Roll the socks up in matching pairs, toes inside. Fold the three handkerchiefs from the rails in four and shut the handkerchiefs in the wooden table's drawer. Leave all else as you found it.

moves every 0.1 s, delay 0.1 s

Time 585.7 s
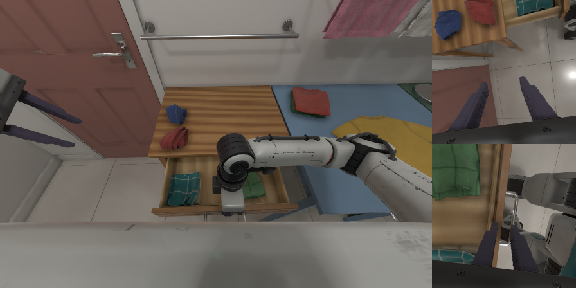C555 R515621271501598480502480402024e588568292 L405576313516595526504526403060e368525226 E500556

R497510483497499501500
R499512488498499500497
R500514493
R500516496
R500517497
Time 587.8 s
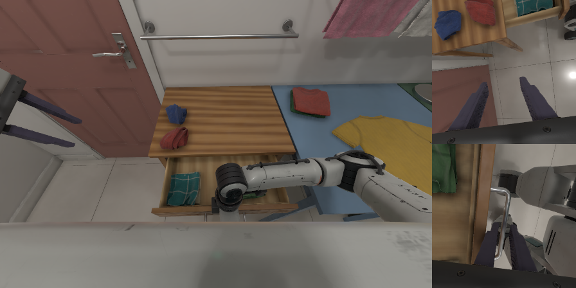C555 R514638262500597475504475403021e588576286 L405576313516595526504526403060e368525226 E500556

R500506500
R500506500
R500506500500500500503
R500507500
R500507500
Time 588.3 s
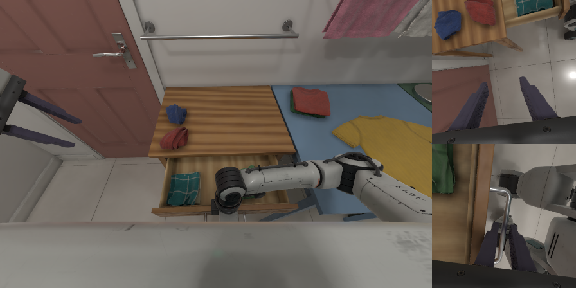C555 R514642262501597476504476403020e588577285 L405576313516595526504526403060e368525226 E500556

R500506500499500500503
R500506500499500500503
R500499502
hold
hold
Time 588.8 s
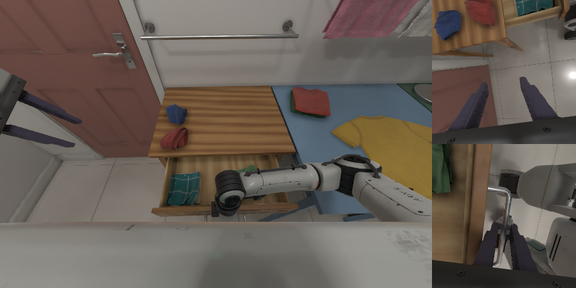C555 R514644261501597476504476403022e588578285 L405576313516595526504526403060e368525226 E500556

R500500502500500500500
hold
hold
R500500503499500500478
hold
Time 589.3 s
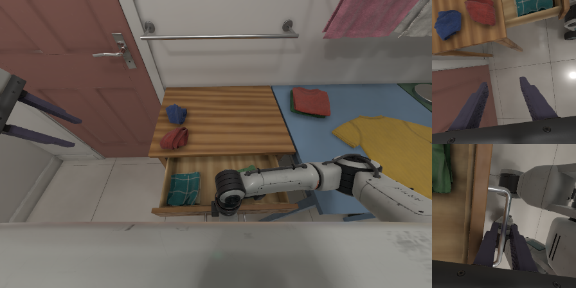C555 R514643261501597476504476403022e588578285 L405576313516595526504526403060e368525226 E500556

hold
hold
hold
hold
hold
hold
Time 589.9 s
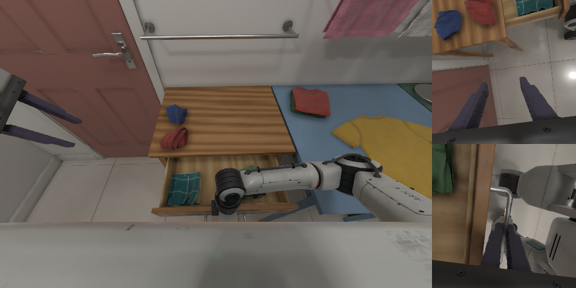C555 R514643262501597475504475403010e588578285 L405576313516595526504526403060e368525226 E500556

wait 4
R500500503501501500500
R500500506502501500500
R500500511504501500500
R500500516505501500500
R500500519506501500500
R500500521507501500500
